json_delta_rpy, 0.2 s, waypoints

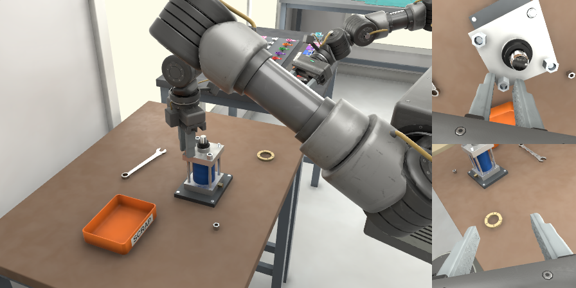R 513 -226 156, 22 84 -50, 97 -26 0, 66. L 569 166 130, 0 0 -100, -93 38 0, 24. Base. Camera -3 776 658, 53 -67 -53, -78 -62 0

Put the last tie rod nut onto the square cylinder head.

{"right": {"position": {"x": 0.0, "y": -0.2, "z": -0.1}, "rotation": {"roll": -0.1, "pitch": 0.0, "yaw": 0.0}}, "left": {"position": {"x": 0.1, "y": -0.3, "z": 6.0}, "rotation": {"roll": 0.0, "pitch": 0.0, "yaw": 0.5}}, "base": {"forward": -0.1, "left": 0.0, "turn_left": 0.0}}
